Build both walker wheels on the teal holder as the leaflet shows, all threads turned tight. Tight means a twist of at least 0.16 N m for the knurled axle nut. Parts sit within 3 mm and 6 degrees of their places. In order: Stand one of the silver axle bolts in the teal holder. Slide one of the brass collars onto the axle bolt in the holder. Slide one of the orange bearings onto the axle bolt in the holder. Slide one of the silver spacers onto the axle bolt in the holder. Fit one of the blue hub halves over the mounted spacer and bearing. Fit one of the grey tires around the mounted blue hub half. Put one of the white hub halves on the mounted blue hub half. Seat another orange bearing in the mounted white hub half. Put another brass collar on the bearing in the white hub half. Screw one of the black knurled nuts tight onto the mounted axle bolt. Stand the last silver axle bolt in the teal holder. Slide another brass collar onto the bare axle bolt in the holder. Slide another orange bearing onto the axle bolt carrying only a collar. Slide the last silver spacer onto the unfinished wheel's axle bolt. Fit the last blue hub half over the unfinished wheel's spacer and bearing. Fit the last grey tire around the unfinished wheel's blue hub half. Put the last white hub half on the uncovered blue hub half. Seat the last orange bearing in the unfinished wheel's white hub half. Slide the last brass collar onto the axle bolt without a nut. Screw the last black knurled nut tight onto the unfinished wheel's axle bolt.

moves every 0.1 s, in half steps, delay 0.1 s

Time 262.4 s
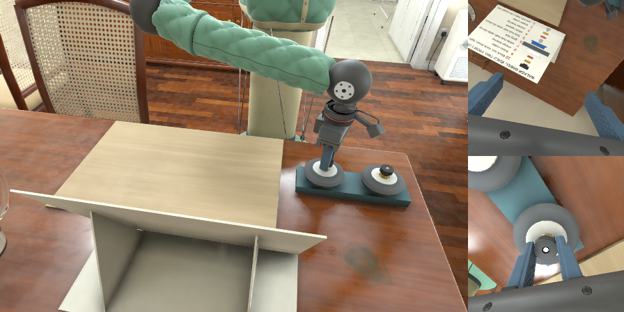C539 R560624398500600501425501433028e453553465 L560516368465590472594533489110e670513458

R499498502498610501500
R499498502500610500500
R499498502500612500500
R499498502500610500500
R499498502500610500500
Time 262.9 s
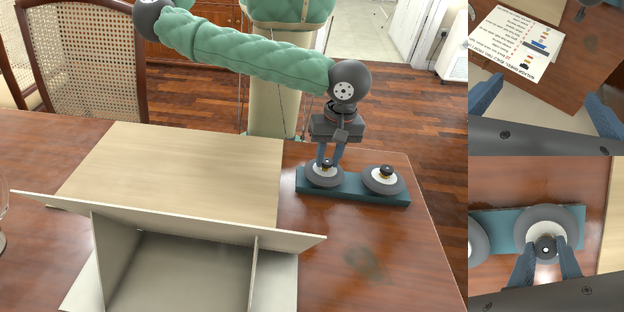C539 R560624398500600500405500531028e453559466 L560517368465590472594533489110e670513458

R499498502500610500500
R499498502500608500500
R499498502500610500500
R499498502500608500500
R499498502500590500500
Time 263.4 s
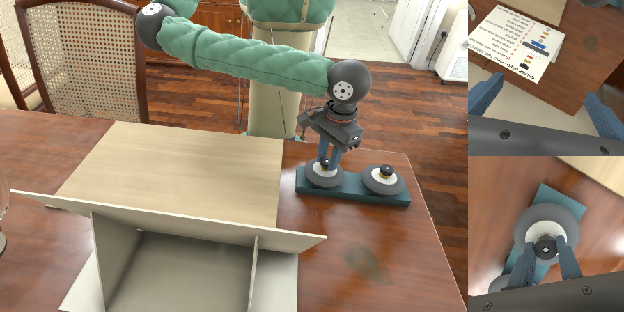C539 R560624398500600500468500595028e454566468 L560516368465590472594533489110e670513458

R499498502500570500511
R499498502500538500500
R499496502500514500500
hold
R499496502500494500500
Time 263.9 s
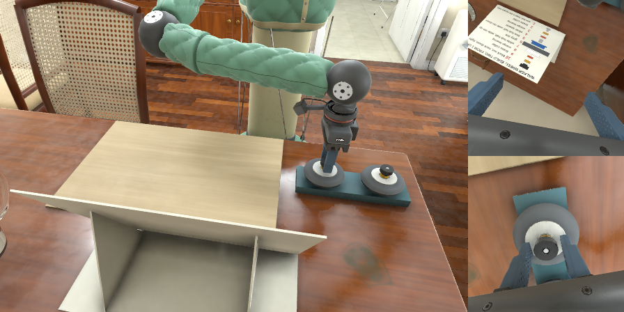C539 R560624398500600500512500599039e455569469 L560516368465590472594533489110e670513458

R499498502500468500500
R499498502500440500500
R498496501500416500500
R498496501500400500500
R499496502500392500500
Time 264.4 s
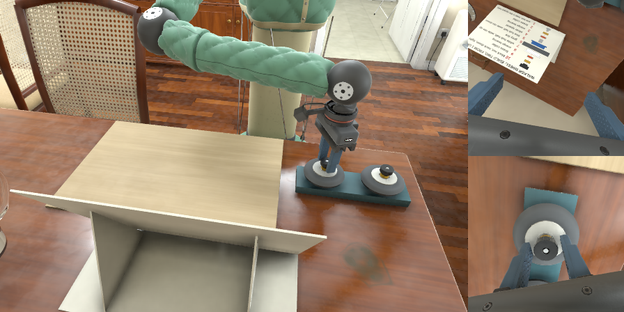C539 R560625398500600500453500588039e454564467 L560516368465590472594533489110e670513458

R499494502500388500500
R499496502500388500500
R499498502499390498500
R499496502500390500500
R499496502500390500500
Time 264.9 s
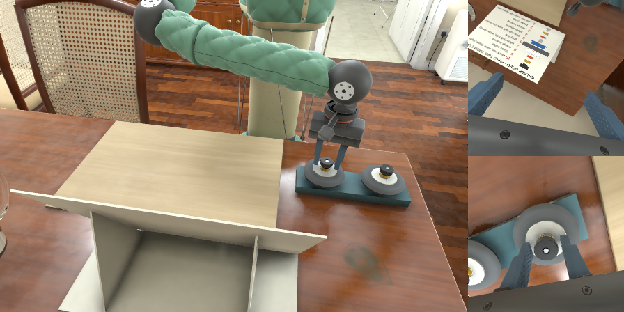C539 R560625398500600500401500513039e453558466 L560516368465590472594533489110e670513458

R499496502500390500500
R499496502500390500500
R499498502500388500500
R498496501500390500500
R498496501500392500500
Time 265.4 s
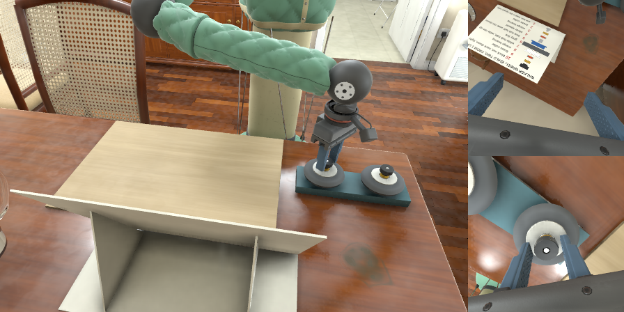C539 R560624398499600500448499415039e453552464 L560516368465590472594533489110e670513458

R499496502502390499500
R499496502502392499500
R499496502500392500500
R499496502500390500500
R499496502500390500500
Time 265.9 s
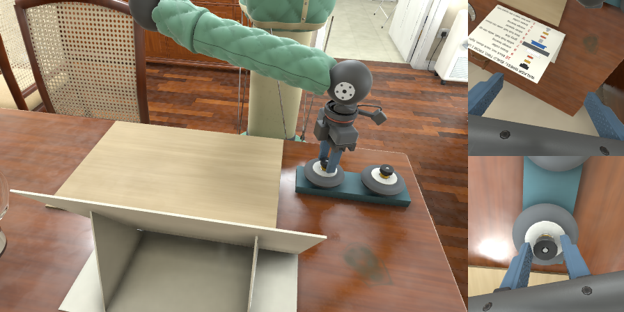C539 R560624398499600500538500407039e453548463 L560516368465590472594533489110e670513458

R499498502500392500500
R499496502500394500500
R499496502500406500500
R499496502502424499500
R499498502502456499500
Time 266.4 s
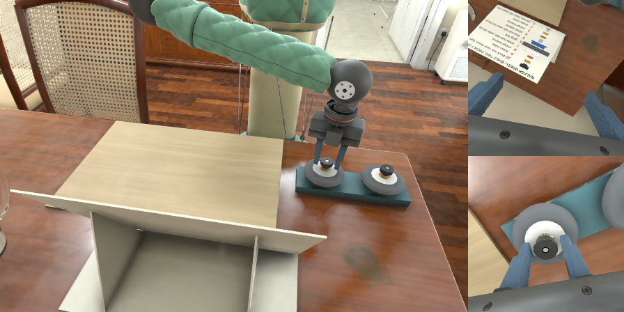C539 R560624398500600500597500477039e454545463 L560516368465590472594533489110e670513458

hold
hold
hold
R499496502500500500478
hold
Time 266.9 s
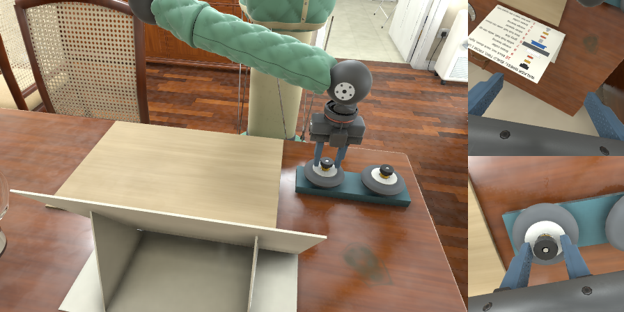C539 R560624398500600500599500489029e454545463 L560516368465590472594533489110e670513458

hold
hold
R499496502498514501500
R499498502498540501500
R497498503500568500500
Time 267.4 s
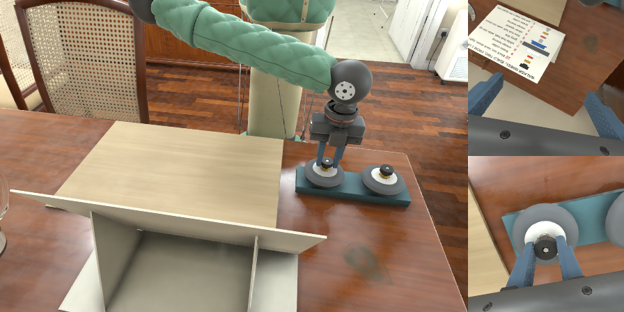C539 R561624398499600500595500469028e454545463 L560516368465590472594533489110e670513458

R497498503499592498500e508514500
R499498502500606500500
R499498502500612500500
R499498502500612500500
R499498502500612500500
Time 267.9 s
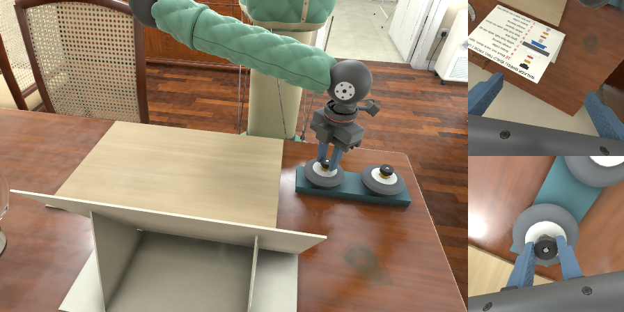C539 R560624398500600500535500406028e453548463 L560516368465590472594533489110e670513458

R499498502500608500500
R499498502500610500500
R499498502500610500500
R499498502500612500500
R499498502500612500500
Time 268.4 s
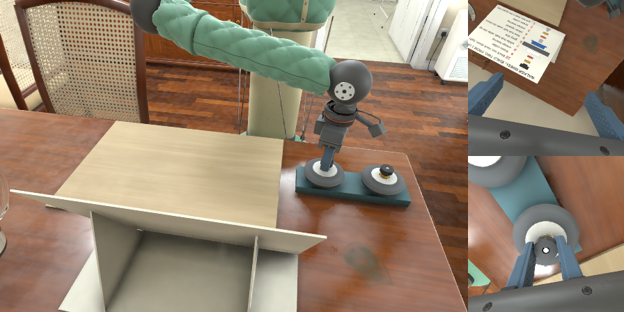C539 R560624398500600500438500422028e453552464 L560516368465590472594533489110e670513458

R499498502500612500500
R499498502498612501500
R499498502498612501500
R499498502499610498500
R499498502499612498500
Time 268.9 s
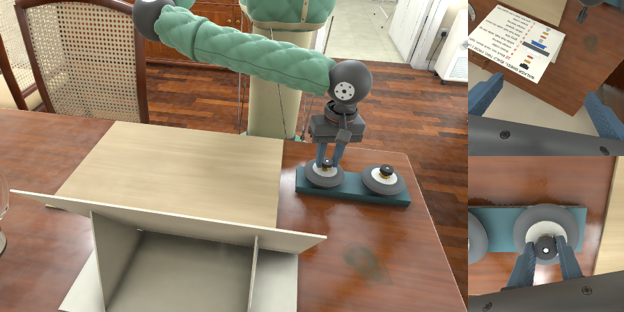C539 R560625399500600500401500515028e453558466 L560516368465590472594533489110e670513458

R499498502500610500500
R499498502500610500500
R499498502500600500500
R499496502500580500500
R499496502500554500500
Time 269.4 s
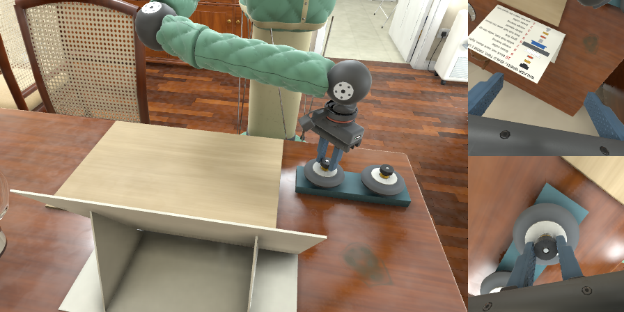C539 R560625399500600500453500588028e454564467 L560517368465590472594533489110e670513458

R499496502500526500500
hold
hold
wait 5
R499496502500502500513
hold
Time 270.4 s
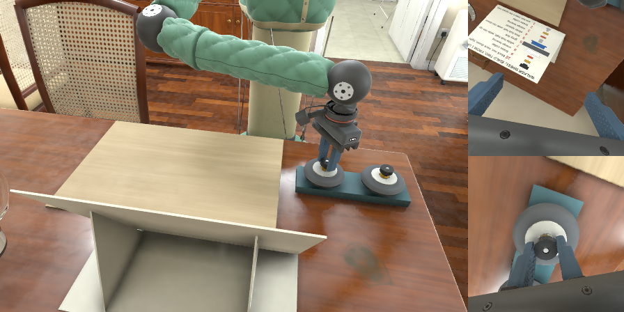C539 R560625399500600500463500593029e454565467 L560516368465590472594533489110e670513458

hold
hold
R499486502
R499468502
R498444507500496500540
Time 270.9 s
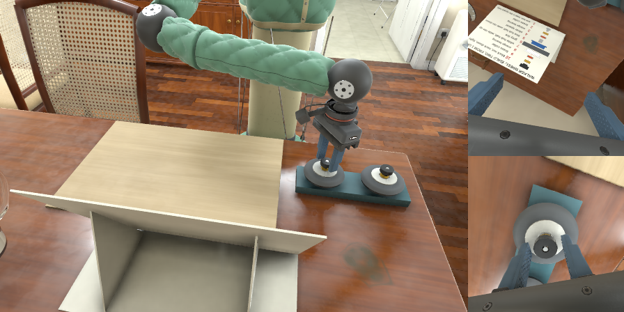C539 R560620399500600500463500593041e454563467 L560517368465590472594533489110e670513458

R500426515500488500540
R501420527500478500540
R506422542500468500540e491460492
R507430554500464500540e490466495
R509434560500462500540
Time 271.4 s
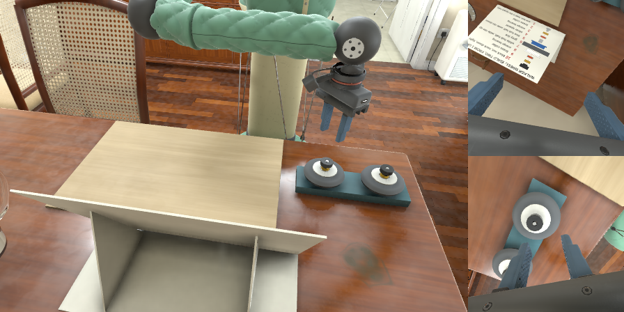C539 R562600409500600499440500580060e450553466 L560516368465590472594533489110e670513458

R508444556500466500540
R505450540502474499539
R502466522502484499500
R501484510
hold
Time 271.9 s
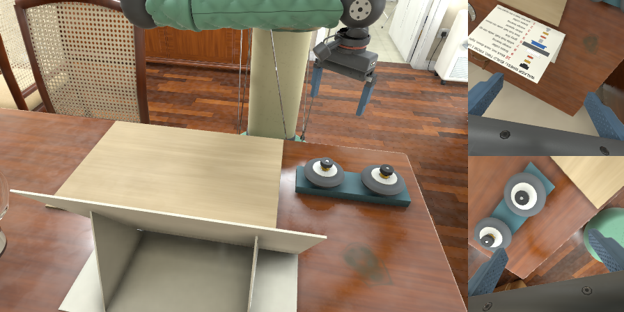C539 R563592416500600500428500569109e448548465 L560516368465590472594533489110e670513458

hold
R497496503
hold
hold
hold
hold
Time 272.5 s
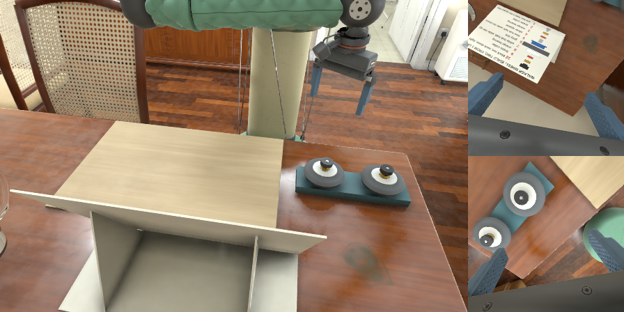C539 R563592416500600500428500569109e448548465 L560516368465590472594533489110e670513458

hold
hold
hold
hold
hold
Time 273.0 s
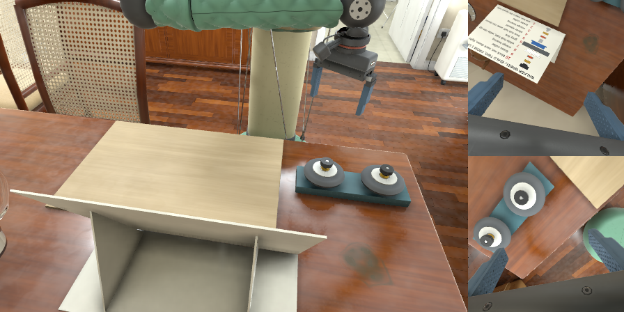C539 R563592416500600500428500569109e448548465 L560516368465590472594533489110e670513458

done
